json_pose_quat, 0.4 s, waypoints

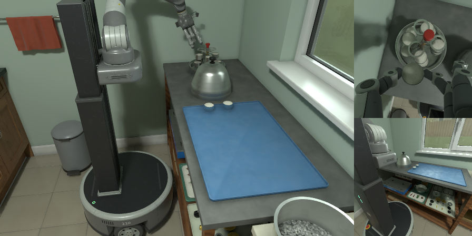R 512 492 999, 33 6 -94, 17 -99 0, 46, tips 0 -36 176, 30 102 174, 0 33 178, -30 94 176. Base. Camera 178 -1257 1508, 11 84 -54, 99 -14 -2
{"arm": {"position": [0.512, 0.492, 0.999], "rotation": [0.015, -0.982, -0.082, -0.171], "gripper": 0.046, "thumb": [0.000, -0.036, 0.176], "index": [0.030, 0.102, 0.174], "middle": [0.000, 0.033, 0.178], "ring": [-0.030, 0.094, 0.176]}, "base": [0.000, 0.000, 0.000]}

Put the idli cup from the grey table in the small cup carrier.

{"arm": {"position": [0.573, 0.494, 0.995], "rotation": [0.012, -0.982, -0.069, -0.175], "gripper": 0.031, "thumb": [0.000, -0.025, 0.174], "index": [0.030, 0.108, 0.169], "middle": [0.000, 0.019, 0.174]}}
